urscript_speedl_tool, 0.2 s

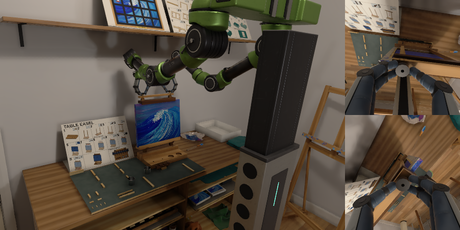R -2 313 1600, 10 99 -11, 97 -12 -19, 23, tips 0 -21 143, 12 21 146, -12 16 145. L -176 312 1469, 8 99 -12, 77 1 63, 23, tips 0 22 143, 12 -18 145, -12 -18 146. Base. Camera 773, 2 29 96, 100 -6 0

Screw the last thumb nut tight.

speedl(in_tool([-0.003, 0.003, 0.002, 0.01, 0.00, -2.12]), a=5) # right
rq_move(212) # right
set_thumb([0.000, 0.000, 0.000]) # right
set_index([0.000, 0.000, 0.000]) # right
set_middle([0.000, 0.000, 0.000]) # right
speedl(in_tool([-0.001, 0.003, 0.001, 0.01, -0.02, -2.14]), a=5) # left
rq_move(212) # left
set_thumb([0.000, 0.000, 0.000]) # left
set_index([0.000, 0.000, 0.000]) # left
set_middle([0.000, 0.000, 0.000]) # left
set_base([0.000, 0.000, 0.00])
